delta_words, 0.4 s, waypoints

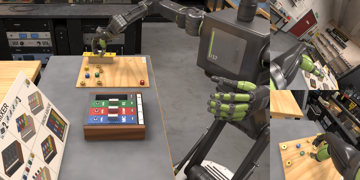R -176 638 1296, -13 99 -3, -70 -7 71, 30, tips 15 24 125, 24 69 125, 6 69 125, -10 40 66, -21 39 59. L 201 363 558, -96 -9 28, 27 13 96, 96, tips 15 12 123, 21 -106 124, 4 -106 125, -13 -107 122, -28 -104 102. Base. Camera 782, 1 55 83, 100 -2 0

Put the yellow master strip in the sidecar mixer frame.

R left 15 down 6 away 109 tipnear 1 cw 32 tipright 6 open 1t500500500i500500500m500500500r500500500l500500499 L up 1 B500500500
